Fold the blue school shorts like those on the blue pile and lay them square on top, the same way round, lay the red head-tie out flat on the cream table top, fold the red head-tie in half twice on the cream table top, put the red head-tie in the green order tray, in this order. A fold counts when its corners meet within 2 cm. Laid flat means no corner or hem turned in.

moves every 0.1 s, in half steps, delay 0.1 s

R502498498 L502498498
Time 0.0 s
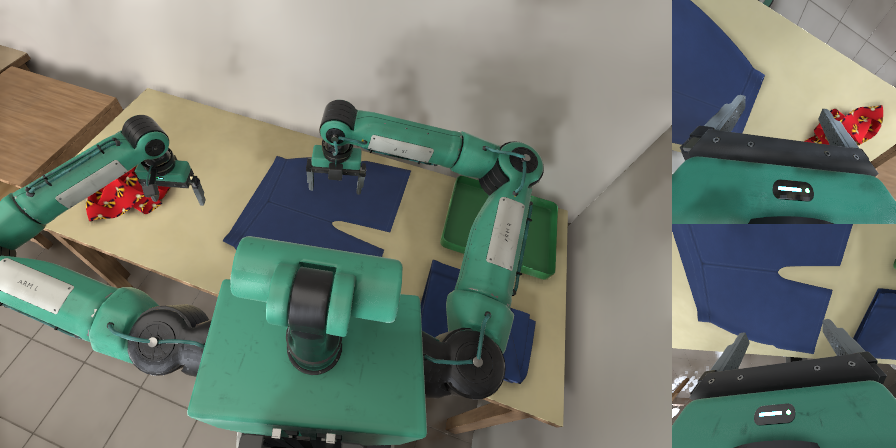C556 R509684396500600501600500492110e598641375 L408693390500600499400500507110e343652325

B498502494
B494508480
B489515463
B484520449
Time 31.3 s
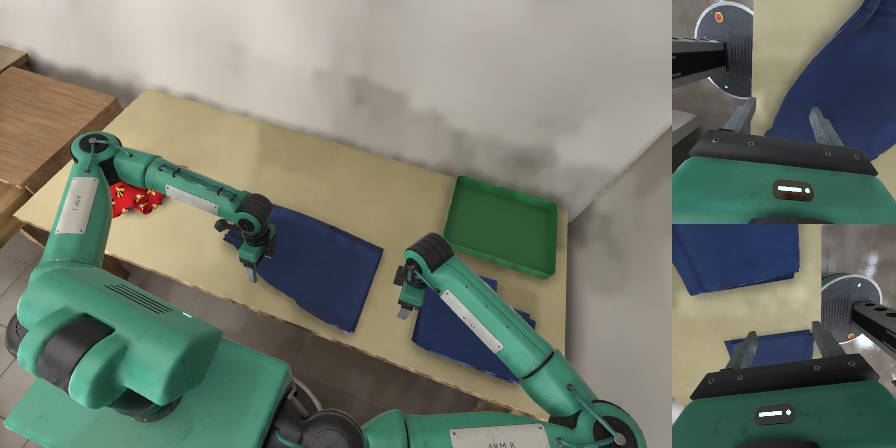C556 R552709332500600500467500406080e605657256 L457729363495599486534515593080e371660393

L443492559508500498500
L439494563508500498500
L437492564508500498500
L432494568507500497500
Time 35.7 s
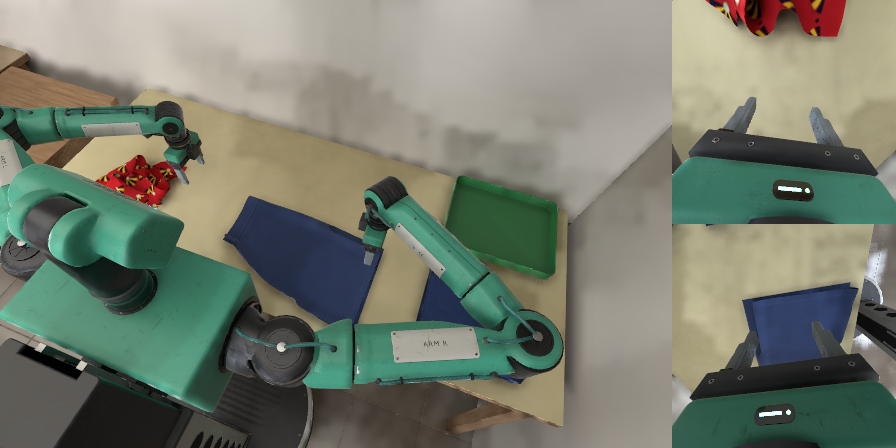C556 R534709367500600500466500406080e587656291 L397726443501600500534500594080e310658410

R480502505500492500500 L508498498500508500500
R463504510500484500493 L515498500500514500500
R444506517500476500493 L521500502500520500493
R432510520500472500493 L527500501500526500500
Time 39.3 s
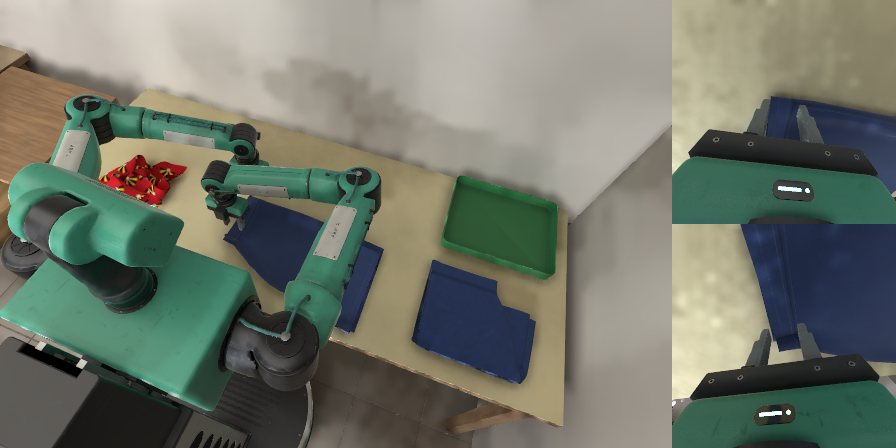C556 R433739402500600500594500466040e522670381 L445738436500600500594500466041e354663429

hold
R504498498
hold
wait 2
R503506497 L500502496
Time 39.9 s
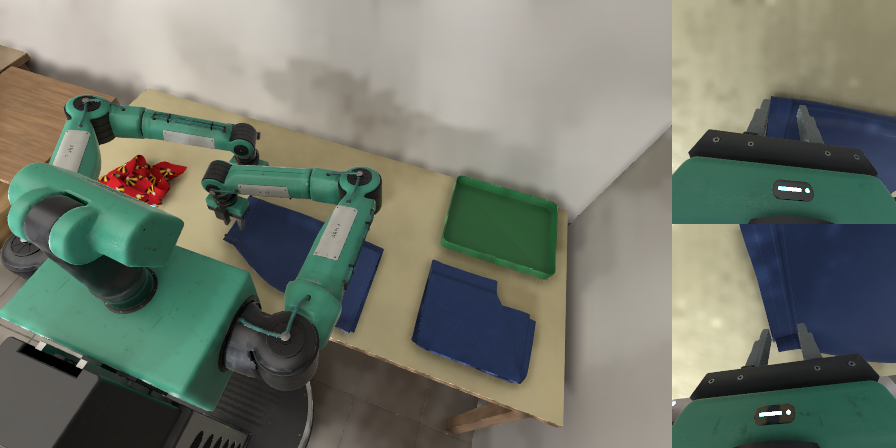C556 R434739402500600500594500466040e522669381 L445738436500600500594500466041e353663429

R505512496 L502506495
R506520495502498499500 L503512492
R506522495 L502514490
R506520493 L501514488
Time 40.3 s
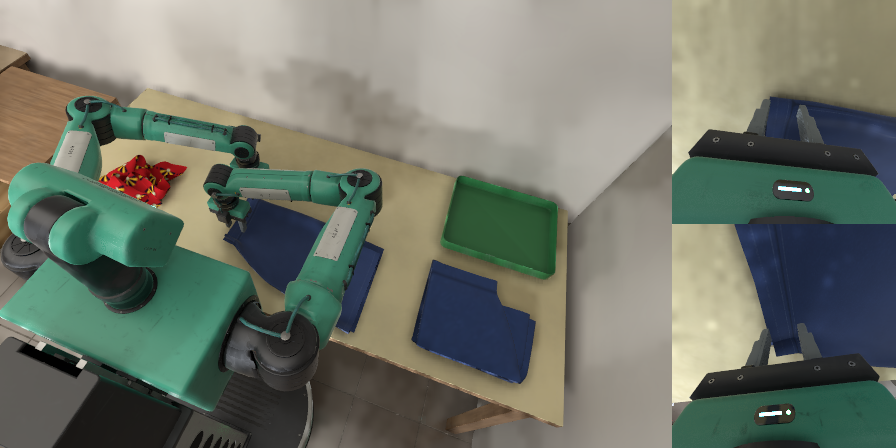C556 R435742402500600500594500467040e523671381 L445740435500600500594500466041e354664429

R503516492 L500514487
R498510486 L498514486
R495504480 L498510486
R494500477 L498510486
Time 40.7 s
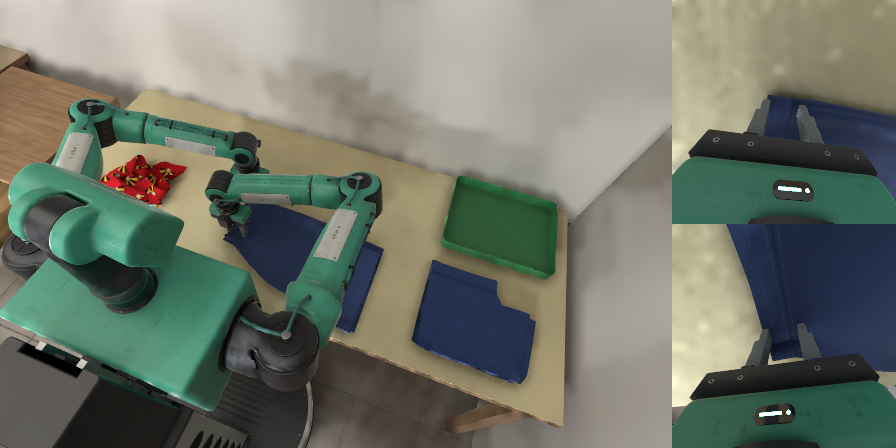C556 R435746400500600500594500467040e523673381 L445743433500600500594500466041e354666429

R492500477 L499510487
R493504481 L498512490e504504500
R497508488 L499512494e504504500
R499508494 L500510496e504506500
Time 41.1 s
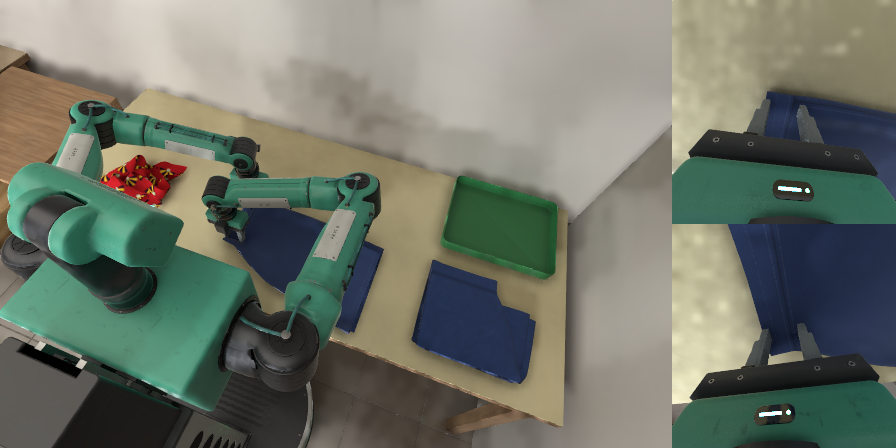C556 R433746396500600500594500467040e522674381 L444746431500600500594500466041e354667429

R501508497 L500508496e504508500
R501504497 L501504497e504506500
Le504504500
hold
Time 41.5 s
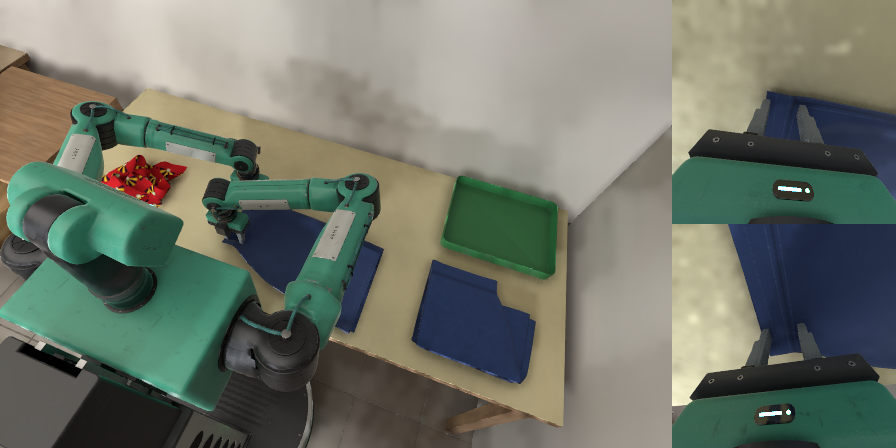C556 R433748396500600500594500467040e522675381 L444748431500600500594500466041e354668429

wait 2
R501500497 L499500498
R501502497 L499502498
R501504497 L501502497
R502504499 L501502497
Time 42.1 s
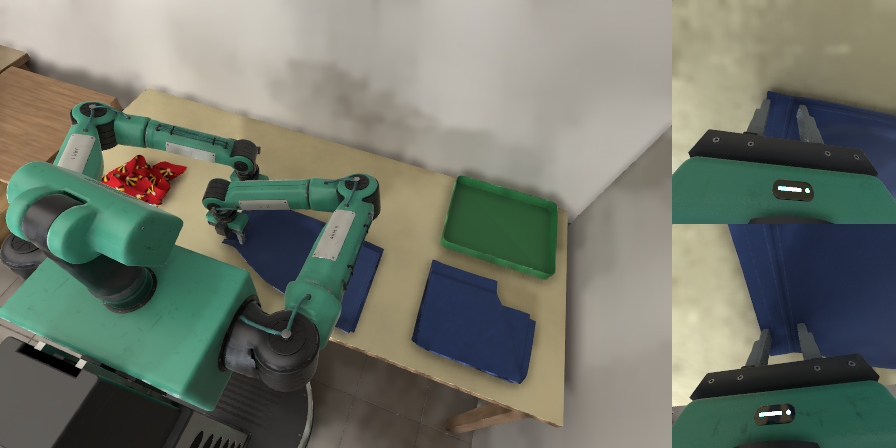C556 R433748396500600500594500467040e522675381 L444748431500600500594500466041e354668429

R502504499
R501504497 L501502497
R501504497 L501502497
L501502497
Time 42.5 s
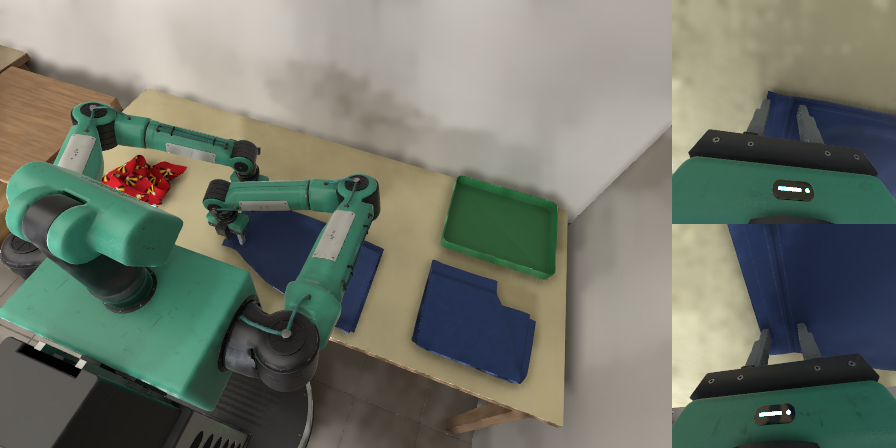C556 R433749396500600500594500467040e522675381 L444749431500600500594500466041e354668429

L500502500
L500502500
hold
hold
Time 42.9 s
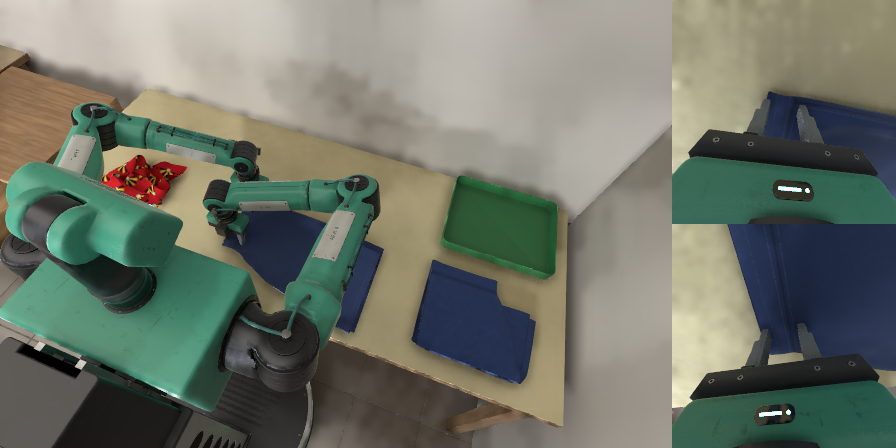C556 R433749396500600501594500467040e522675381 L444749431500600500594500466041e354669429

L501502497
R501504497 L501504497
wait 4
R504504498500500500493 L502504499501500502493
R507504497 L505504497
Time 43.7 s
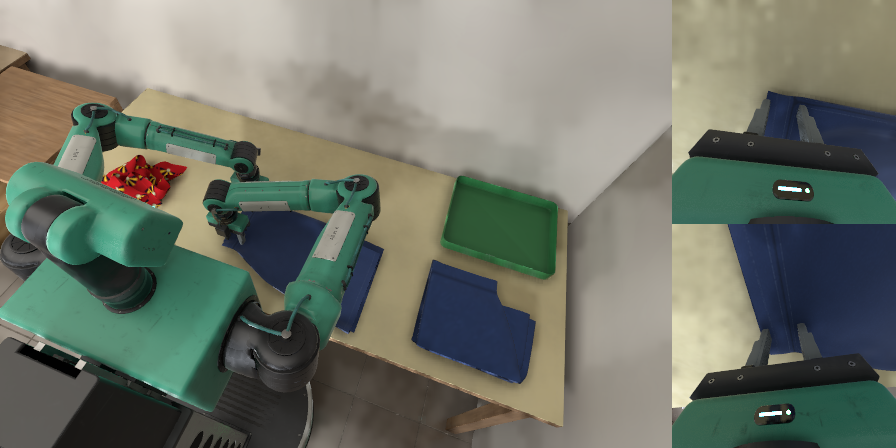C556 R433749396500600501594500467040e522675381 L444749431500600500594500466040e354669429

R511504495499500498493 L507504497501498502493
R511504495499500498493 L509504496
R513504494500500500493 L509504496500500500493
R513504494500500500493 L511504495
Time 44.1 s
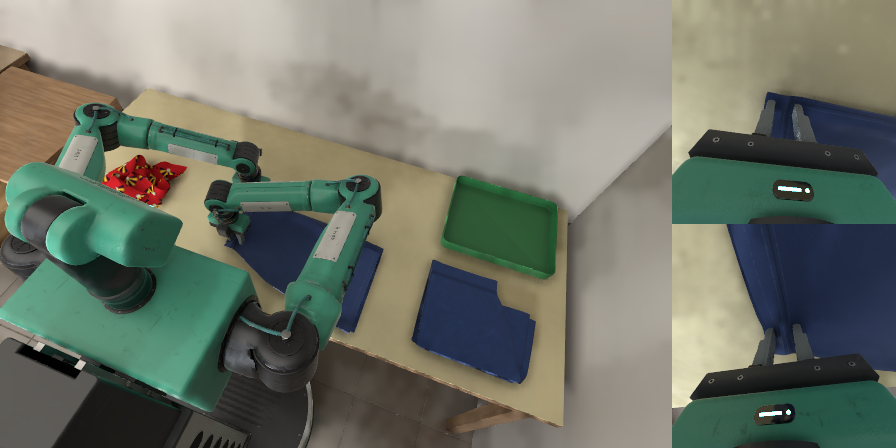C556 R434749395500600501594500467027e523675380 L445749431500600500594500467027e356669429

R511506495499500498493 L508504494500500500493
R506504495499500498493
R503504497499500498493 L503506497500500500495
hold
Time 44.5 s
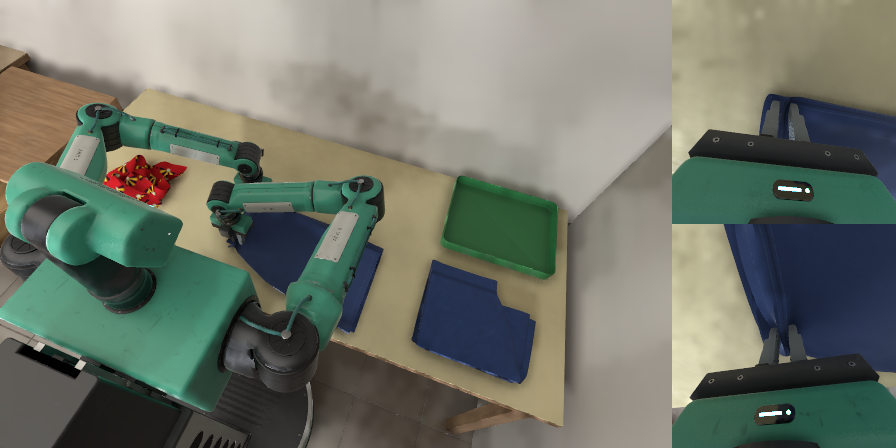C556 R436749395500600501594500467014e525675380 L447749430500600500594500467014e357669429

R503504497500500500496 L502504499500500500497
hold
R503506497500500500497 L501506497500500500497
hold
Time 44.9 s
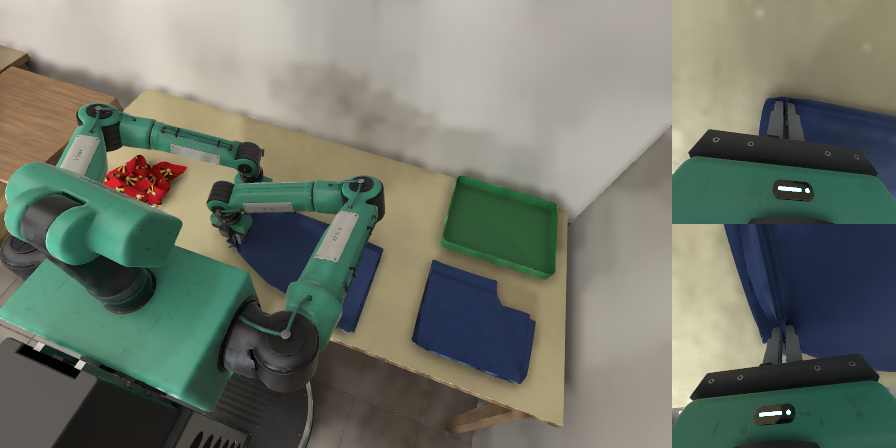C556 R436749395500600501594500467007e525675380 L447749430500600500594500466004e357669429

hold
R499504498498500501539 L498504501500500500540
R496504500 L494504501500500500540
R492502502 L490504502500500500539
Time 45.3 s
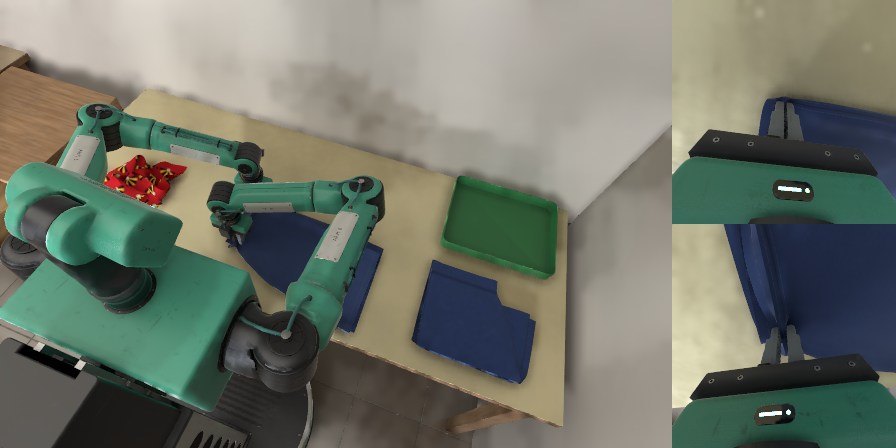C556 R436749395500600501594500467020e525675380 L447749430500600500594500466005e357669429

R489502501 L489502501
R489502501 L491502500
R492500502 L492502502
R494500501
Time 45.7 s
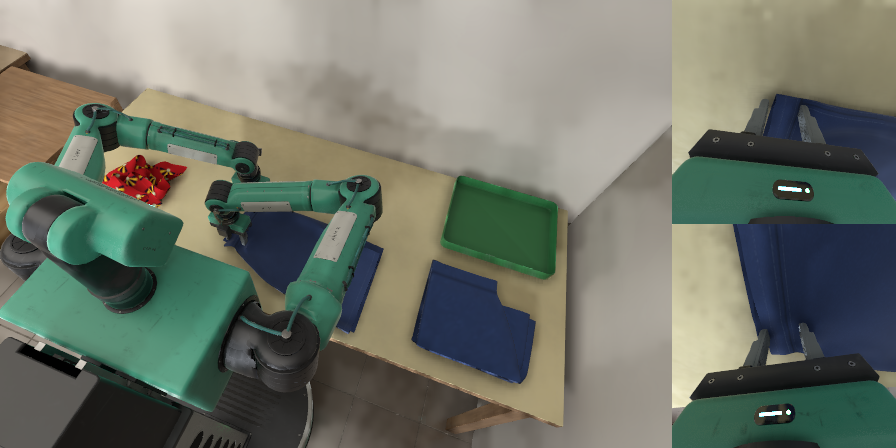C556 R434749395500600500594500467044e523675380 L445749431500600500594499466044e355669429

hold
hold
hold
R497494499500500500506 L497496499501500502506
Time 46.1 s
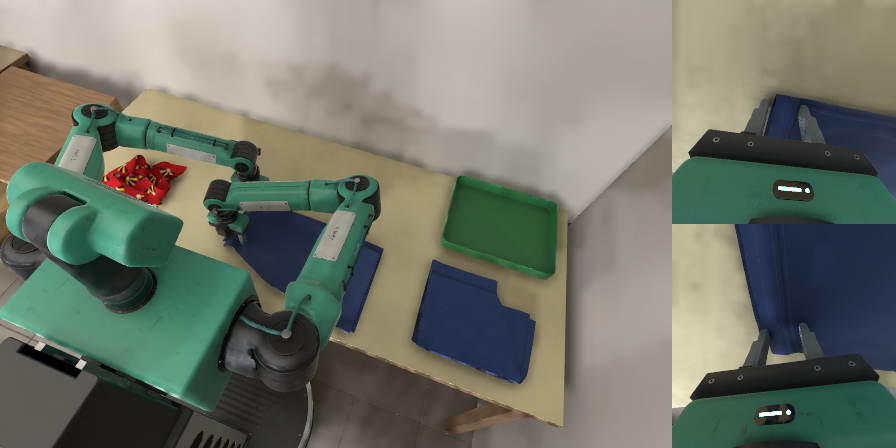C556 R433749396500600500594500467044e522675380 L444749431501600500594499466044e354669429

R496488500 L495488498
R494484501 L495484498
R492482502499500498500 L493482499502500499500
R490488502498500490500 L494486501498500492500
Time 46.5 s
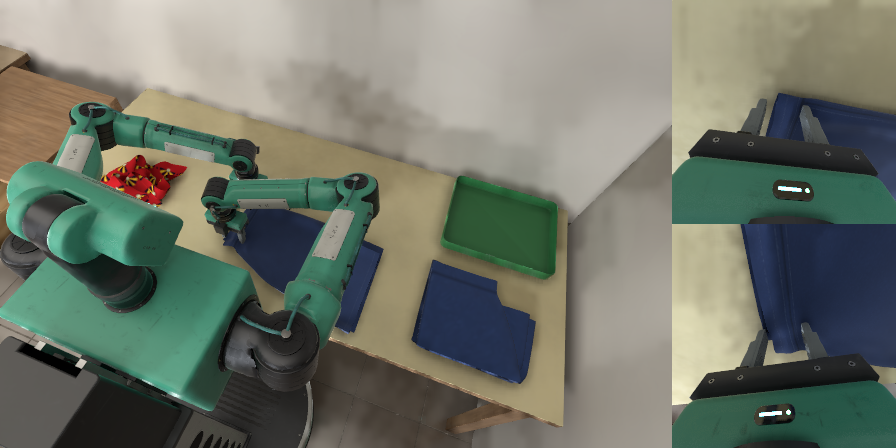C556 R432747396500600500594500467050e521674381 L443747431500600500594500466050e353668429

R487494501494500483500 L492494502494500483500
R486498502492500477500 L490500502492500477500
R488498503493500475500 L492500502492500477500
R494500501493500481500 L496500500494500483500
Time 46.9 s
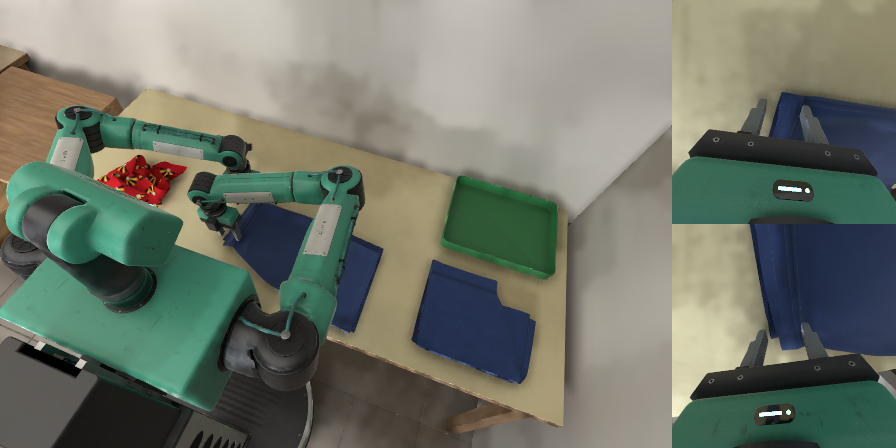C556 R429746397514599495593485467050e512672384 L441746432513599495593486467050e345670427

R499504498495500489500 L499502498497500488500
R503508497 L503506497
R501508497 L503508497499500498500
R501504497502500499500
